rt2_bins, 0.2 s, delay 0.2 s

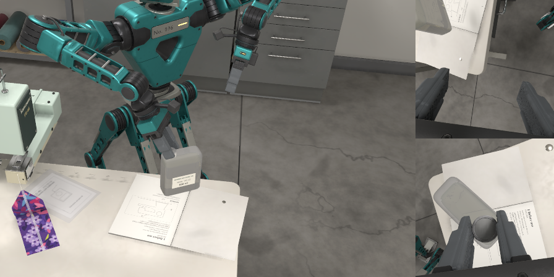R 498 -303 236, 41 28 -87, 57 -82 1, 31. L 425 -19 303, 8 -39 -92, -64 68 -35, 87. Camera 1360 -998 1155, -57 54 -62, 65 76 7

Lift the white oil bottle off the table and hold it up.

0 126 151 129 128 130 157 254 134 122 98 90 160 170 30
